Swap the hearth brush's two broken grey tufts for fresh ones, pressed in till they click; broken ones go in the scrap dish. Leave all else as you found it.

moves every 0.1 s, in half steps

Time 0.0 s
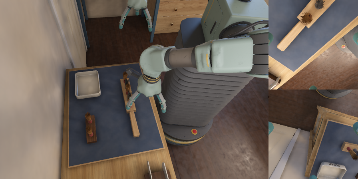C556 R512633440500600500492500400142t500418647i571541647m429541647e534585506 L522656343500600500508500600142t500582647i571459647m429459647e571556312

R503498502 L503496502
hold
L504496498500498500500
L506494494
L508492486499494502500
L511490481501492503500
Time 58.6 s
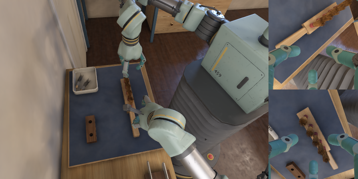C556 R504646377500600500567500426060t500462647i533519647m468519647e507595446 L520649325489582557485442580052t500534647i529483647m471482647e575615242

Lm500501500
R504496500
hold
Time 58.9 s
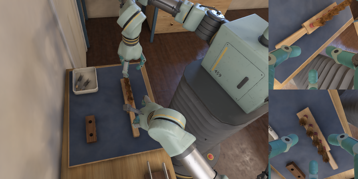C556 R505646377500600500567500426060t500462647i533519647m468519647e507594446 L520649325489582557485442580050t500533647i528483647m471483647e575615242

hold
hold
hold
hold
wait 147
done
